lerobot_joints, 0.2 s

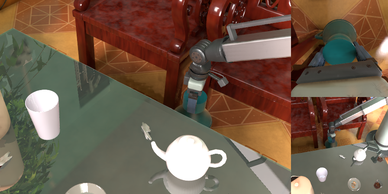R joints 94 58 203 204 0 -58 -20, 2 -770 305, 0 0 -100, 96 28 0, 84. Camera 899 -381 1225, -60 -40 -69, -58 81 3
{"j1.pos": 93.5, "j2.pos": 58.3, "j3.pos": 202.7, "j4.pos": 204.4, "j5.pos": -0.1, "j6.pos": -58.3, "j7.pos": -19.5, "grip.pos": 90}

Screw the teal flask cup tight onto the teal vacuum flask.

{"j1.pos": 93.5, "j2.pos": 57.8, "j3.pos": 204.2, "j4.pos": 205.9, "j5.pos": 0.0, "j6.pos": -58.0, "j7.pos": 6.4, "grip.pos": 80}
